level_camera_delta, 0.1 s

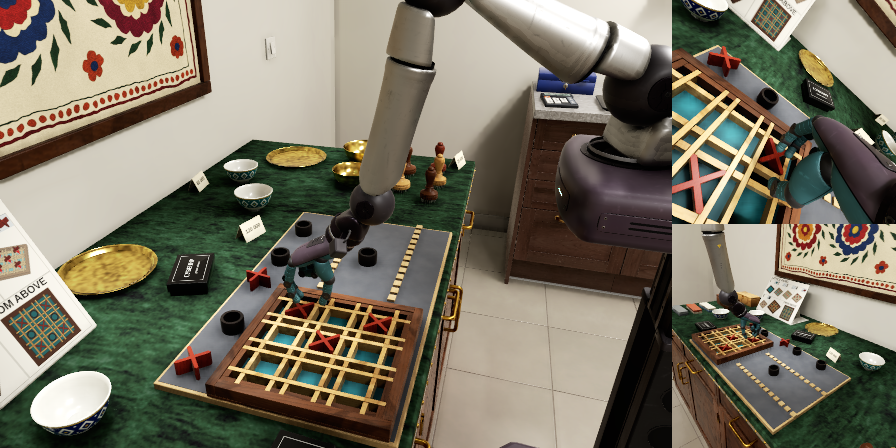R -53 566 801, 0 100 0, -95 0 32, 34, tips 15 22 124, 24 72 125, 6 72 126, -10 40 66, -21 39 59. Base. Camera 643, 0 46 89, 100 1 0

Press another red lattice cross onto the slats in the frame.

R479488522499489500507t499497500i500504500m500503500r500500500l500500500 B500500500
